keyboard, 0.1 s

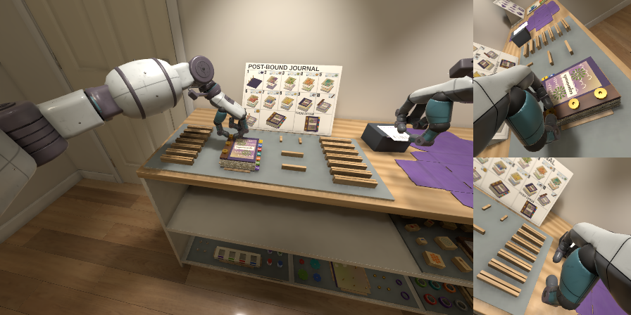R 449 240 400, 0 100 0, 19 0 98, 16, tips 24 33 133, 26 84 136, 9 54 93. L -19 354 593, -5 100 2, -100 -5 3, 4, tips 24 -40 133, 27 -73 136, 9 -56 78. Base. Camera 412, 0 61 79, 100 0 0

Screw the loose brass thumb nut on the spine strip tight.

L> x4 thumb 0 2 1 index 0 -2 1
